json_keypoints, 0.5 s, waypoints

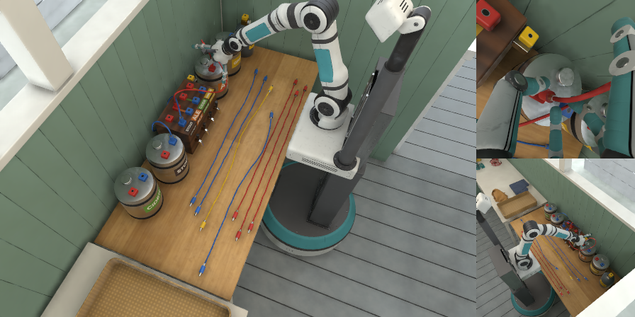R 657 -134 252, 63 -14 -77, -22 -98 0, 37, tips 0 -26 147, 99 -32 140, 15 22 147, -16 22 147, -111 -36 130. Base. Camera 65 958 1395, 20 -47 -86, -92 -38 0
{"arm": {"points": [581.5, -117.0, 344.2, 662.8, -106.6, 252.1, 650.3, -161.9, 252.3], "thumb": [0.0, -26.0, 146.8], "index": [99.5, -32.4, 139.7], "middle": [15.1, 21.7, 146.9], "ring": [-15.5, 21.7, 146.9], "little": [-110.6, -36.0, 129.9]}, "base": [0.0, 0.0, 0.000]}

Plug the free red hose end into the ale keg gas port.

{"arm": {"points": [646.5, -131.9, 375.6, 664.5, -107.7, 256.1, 652.3, -162.4, 256.3], "index": [99.6, -32.0, 139.8], "middle": [14.8, 21.7, 146.2], "ring": [-15.6, 21.3, 146.1], "little": [-111.8, -35.9, 129.9]}, "base": [0.0, -0.1, 0.000]}
